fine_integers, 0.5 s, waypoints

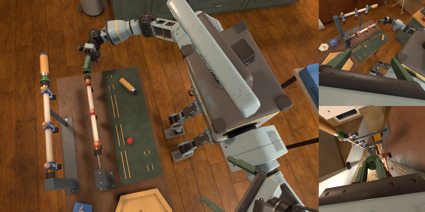R 558 -399 131, 44 90 -3, -7 1 -100, 24. L 253 291 557, 37 -65 -66, -83 -55 8, 110. Base. Camera 446 239 1075, -19 -32 -93, -95 31 9
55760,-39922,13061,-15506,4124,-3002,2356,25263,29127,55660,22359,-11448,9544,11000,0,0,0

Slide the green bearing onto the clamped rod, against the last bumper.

55862,-38739,13072,-15512,4119,-3007,137,25263,29144,55657,22355,-11448,9546,11000,-7,-20,0
